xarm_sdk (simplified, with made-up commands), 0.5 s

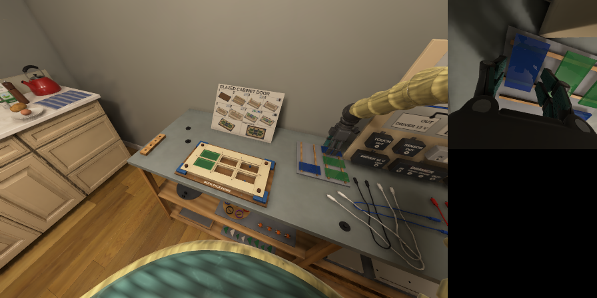R 920 -350 37, 0 0 -100, -100 3 0, 67. Base. Camera 129 26 618, 69 23 -68, 32 -95 0
arm.set_servo_cartesian([919.8, -350.2, 37.5, -179.8, 0.0, -91.6])
arm.set_gripper_position(510)
base.move(0.0, 0.0, 0.0)

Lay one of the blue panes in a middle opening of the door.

arm.set_servo_cartesian([919.8, -350.1, 35.1, -179.7, 0.0, -91.6])
arm.set_gripper_position(343)
base.move(-0.1, 0.0, 0.0)
